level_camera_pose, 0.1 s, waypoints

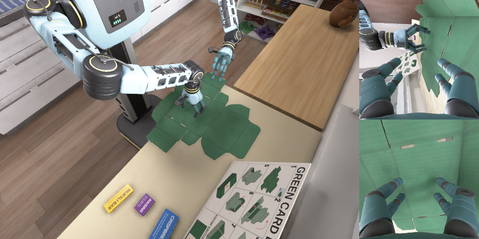R 24 671 475, 1 100 0, -69 1 72, 63, tips 19 -40 131, 19 40 131, -19 40 131, -19 -38 131. L 147 601 627, -43 23 -87, 10 97 21, 71, tips 19 44 131, 19 -43 131, -19 -43 131, -19 43 131. Base. Camera 1443, -4 85 53, 100 5 0
R506668369501600500431501572063t500500500i500500500m500500500r500500500 L537650407457523413510597521071t500500500i500500500m500500500r500500500 B500500500

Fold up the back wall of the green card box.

R498669369500600500421500562079t500492500i500508500m500508500r500490500 L552656398472528408509596527073t500502500i500498500m500498500r500501500
